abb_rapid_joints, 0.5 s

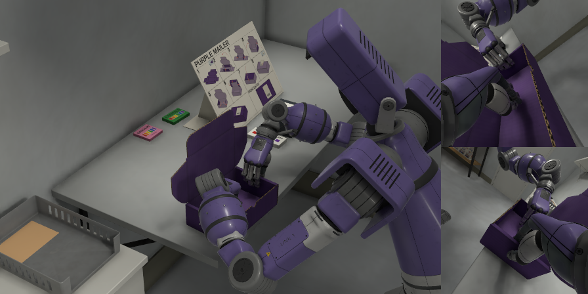R joints 66 32 -30 96 82 -87 -55, 485 -94 53, 0 12 -99, -3 99 12, 4, tips 16 36 124, 20 56 125, 5 55 125, -12 53 121. L joints 65 33 -38 102 73 -70 -45, 500 51 37, 15 -12 -98, -11 99 -13, 0, tips 11 -46 121, 23 -49 125, 3 -53 126, -13 -51 122. Torso joints 374. Base. Camera -322 1396 1273, 45 -71 -54, -85 -53 0
T_ROB_R: MoveAbsJ [66.0,31.6,-29.9,96.0,82.3,-86.8,-54.7], vmax, fine, tool0;
T_ROB_R: g_MoveTo 4.4;
T_ROB_R: Set_thumb [16.2,36.1,124.0];
T_ROB_R: Set_index [20.2,56.0,125.0];
T_ROB_R: Set_middle [4.7,54.9,124.6];
T_ROB_R: Set_ring [-12.1,53.3,121.5];
T_ROB_L: MoveAbsJ [65.1,32.7,-38.3,102.1,72.6,-70.3,-45.1], vmax, fine, tool0;
T_ROB_L: g_MoveTo 0.0;
T_ROB_L: Set_thumb [11.5,-46.4,120.9];
T_ROB_L: Set_index [23.2,-48.6,125.1];
T_ROB_L: Set_middle [3.3,-53.3,126.1];
T_ROB_L: Set_ring [-12.6,-50.8,121.5];
Set_torso [374.5];
Set_base [0.0,0.0,0.0];

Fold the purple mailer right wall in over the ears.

T_ROB_R: MoveAbsJ [71.1,24.3,-33.7,88.9,78.0,-84.9,-53.3], vmax, fine, tool0;
T_ROB_R: g_MoveTo 0.0;
T_ROB_R: Set_thumb [17.0,55.4,116.6];
T_ROB_R: Set_index [19.9,44.7,120.4];
T_ROB_R: Set_middle [4.3,51.2,122.7];
T_ROB_R: Set_ring [-12.1,51.8,120.8];
T_ROB_L: MoveAbsJ [67.7,34.5,-35.5,93.1,79.6,-72.3,-55.5], vmax, fine, tool0;
T_ROB_L: Set_thumb [11.1,-46.0,121.0];
T_ROB_L: Set_index [22.6,-48.2,124.4];
T_ROB_L: Set_middle [3.7,-51.3,125.1];
T_ROB_L: Set_ring [-12.6,-50.7,121.5];
